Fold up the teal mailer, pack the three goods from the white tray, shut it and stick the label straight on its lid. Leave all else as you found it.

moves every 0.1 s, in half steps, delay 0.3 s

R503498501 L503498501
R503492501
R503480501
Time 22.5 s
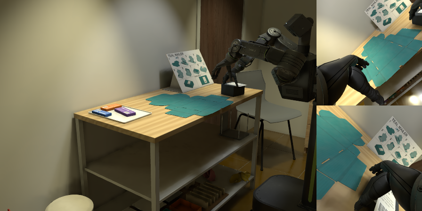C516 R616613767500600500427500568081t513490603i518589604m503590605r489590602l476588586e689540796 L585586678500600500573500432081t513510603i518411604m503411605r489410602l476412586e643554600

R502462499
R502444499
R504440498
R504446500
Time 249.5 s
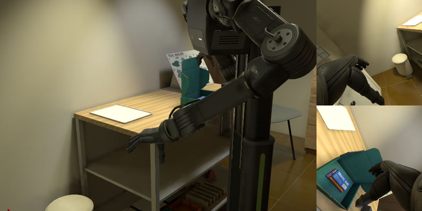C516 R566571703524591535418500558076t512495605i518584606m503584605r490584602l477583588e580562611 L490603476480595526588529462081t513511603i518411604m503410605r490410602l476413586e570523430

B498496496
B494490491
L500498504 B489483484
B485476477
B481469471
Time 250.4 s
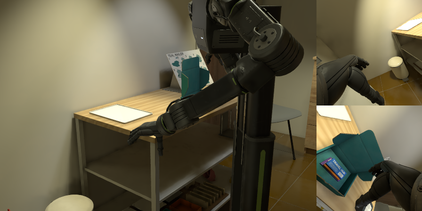C516 R582571715527590533423500564076t512495605i518584606m503584605r490584602l477583588e588562620 L489603494482595527585529455081t513511603i518411604m503410605r490410602l476413586e566523440

B464446448
B462443445
B460440442
B458438440
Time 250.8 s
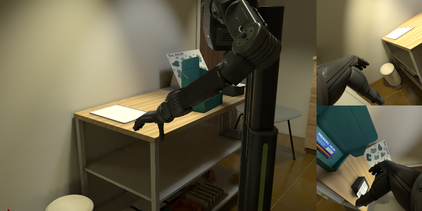C516 R614570732531590529432500573076t512495605i518584606m503584605r490584602l477583588e606562637 L492603526486595529578529444081t513511603i518411604m503410605r490410602l476413586e562523461

B458437440
B458437440
R503500501 B459439440
B460440441
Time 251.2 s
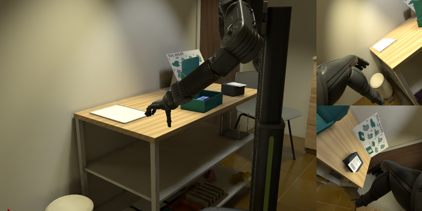C516 R656571748535591523445500584076t512495605i518584606m503584605r490584602l477583588e632562655 L502603565491595531568529432081t513511603i518411604m503410605r490410602l476413586e560523489

B461442444
B463445447
B466449451
B469453455
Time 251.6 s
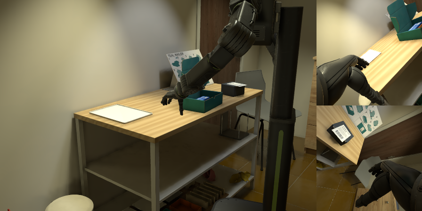C516 R702571757539591517460500592076t512495605i518584606m503584605r490584602l477583588e662562669 L519603603497595532555529422081t513511603i518411604m503410605r490410602l476413586e562523518

B473457459
B476463464
B480469470
B484475477
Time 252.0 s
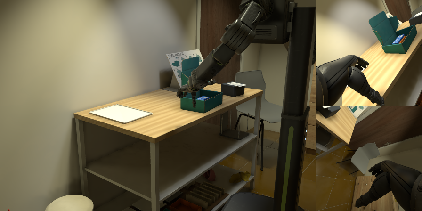C516 R740571758541591511473500596076t512495605i518584606m503584605r490584602l477583588e689562677 L537603631501595532544529415081t513511603i518411604m503410605r490410602l476413586e569523541

B489482483
B493489490
hold
hold
